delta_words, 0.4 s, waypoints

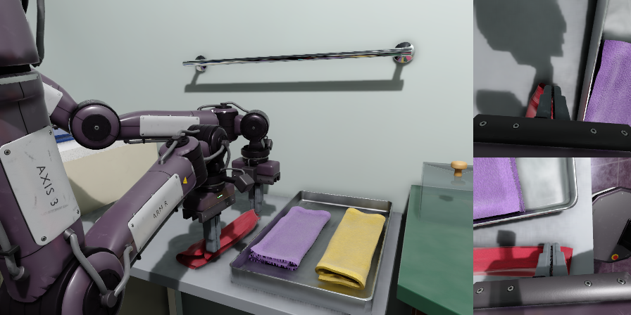R -62 340 640, 0 100 0, -54 0 -84, 2. L 35 340 826, -1 100 1, 87 2 -49, 2. Base. Camera 1104, -1 25 97, 100 4 0

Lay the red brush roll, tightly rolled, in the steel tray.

R right 0 open 2 L down 9 open 2 B500500500
